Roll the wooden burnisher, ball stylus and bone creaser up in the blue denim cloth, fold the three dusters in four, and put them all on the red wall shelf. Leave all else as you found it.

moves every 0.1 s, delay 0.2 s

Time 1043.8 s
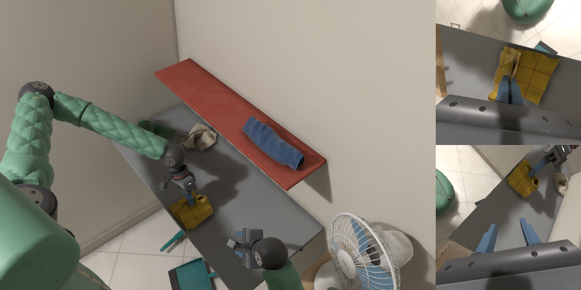C546 R513754384465576554501442582049e568740237 L470775436527590466443544570004e339679476

L492512508493500495500
L493511506495500496500
L494509504496500497500
L496506502497500498500
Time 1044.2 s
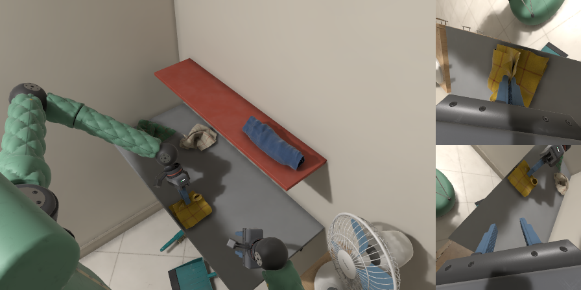C546 R513754384465576554501442582049e568740237 L466781441534583457447555565004e334679474

L498503500
L499500499499500499500
L500499499
hold
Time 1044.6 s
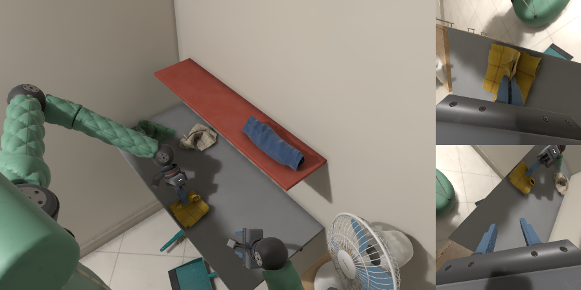C546 R513754384465576554501442582049e568740237 L464784443537580453449560562004e333680473

hold
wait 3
L499499499499500499500
L499500500497500498500
L499501501496500496500
